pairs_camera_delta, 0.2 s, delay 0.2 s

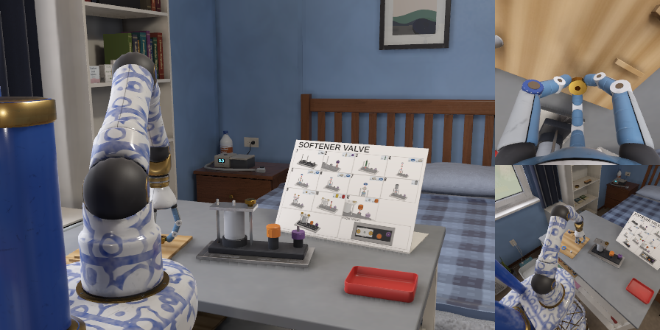R -239 202 1479, 2 98 19, 31 -18 93, 23, tips 0 -19 146, 17 10 146, -17 10 146. Base. Camera 510, -2 -98 -19

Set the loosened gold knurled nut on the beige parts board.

position x=+0 y=+14 z=+2 rotation rx=+0.0 ry=+0.9 rz=+0.3 grip=-14 thumb thumb_x=+0 thumb_y=+11 thumb_z=-5 index index_x=-14 index_y=-9 index_z=-8 middle middle_x=+16 middle_y=-8 middle_z=-8
